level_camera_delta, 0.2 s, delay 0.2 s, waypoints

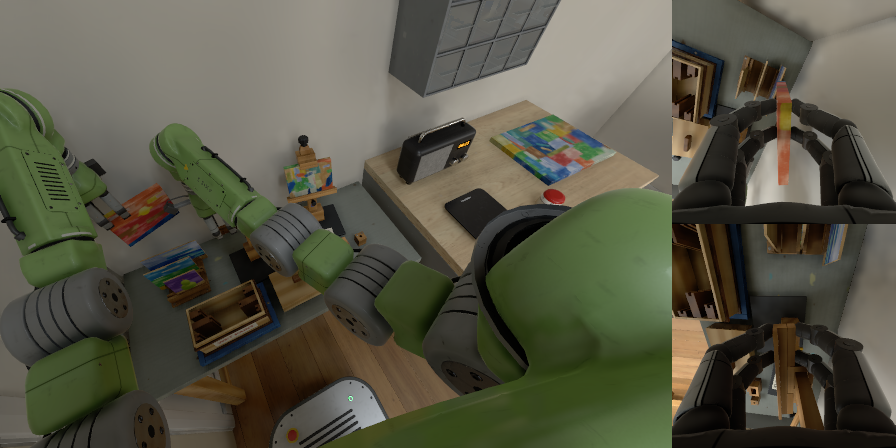R -300 605 425, 6 100 -8, -53 10 85, 18, tips 19 -16 146, 18 18 145, -18 17 146, -18 -16 146. L -499 483 377, -8 99 8, -77 -12 63, 10, tips 19 12 146, 18 -14 146, -18 -13 146, -18 13 146. Base. Camera 786, 0 81 59, 100 0 0

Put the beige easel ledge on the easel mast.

R502526495500500500485t500523488i499466482m499465481r499533481 L501500500500500500490t500480490i499529485m499530483r499472485 B500500500
